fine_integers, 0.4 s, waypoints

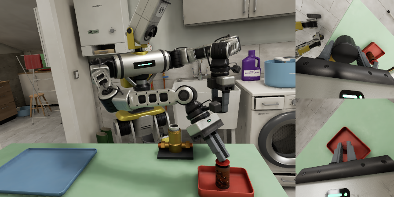R 661 14 107, 55 22 -81, 36 -93 0, 13. L 484 156 186, -1 0 -100, 99 -16 -1, 59. Base. Camera 1081 -359 443, -91 34 -26, 37 92 -9
66075,1362,10707,-28313,-5271,-9239,1286,48370,15567,18640,-23873,-20324,38,5895,0,0,0

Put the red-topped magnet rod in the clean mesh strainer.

64708,1290,19132,-28269,-5388,-9228,26,48358,15560,18676,-23902,-20300,23,4815,2,3,1
